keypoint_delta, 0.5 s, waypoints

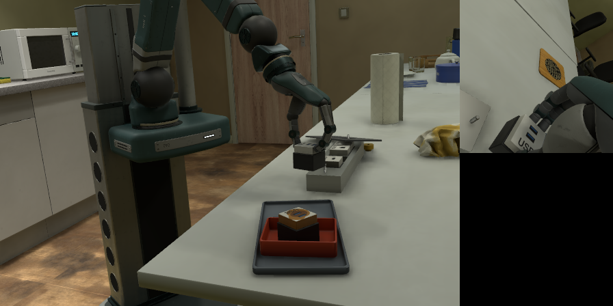R 136 208 862, -7 99 -9, 76 0 -65, 35, tips 15 21 124, 21 71 125, 4 72 125. Base. Camera 318, -2 24 97, 100 8 0

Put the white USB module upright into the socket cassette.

R577508642511499476503499516t502526493i500484496m500492497 B500500500
